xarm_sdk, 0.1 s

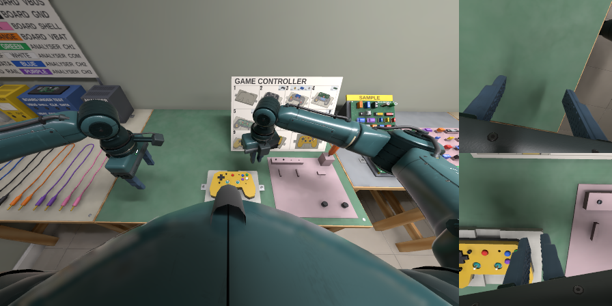R 437 -99 80, 0 0 -100, 23 -97 0, 15. L 349 256 128, 0 0 -100, -100 2 0, 74. Base. Head 0 52. Camera 105 -1 535, 62 0 -78, -1 -100 0
right.set_servo_cartesian([436.7, -99.3, 79.6, -179.9, -0.1, 13.0])
right.set_gripper_position(114)
left.set_servo_cartesian([349.1, 256.2, 127.7, -179.8, 0.0, -91.0])
left.set_gripper_position(574)
base.move(0.0, 0.0, 0.0)
head.move(-0.3, 51.6)

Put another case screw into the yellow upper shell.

right.set_servo_cartesian([454.3, -155.3, 79.6, -180.4, 0.0, 17.5])
left.set_servo_cartesian([349.0, 256.0, 127.8, -179.8, 0.0, -91.0])
base.move(0.1, 0.0, 0.0)
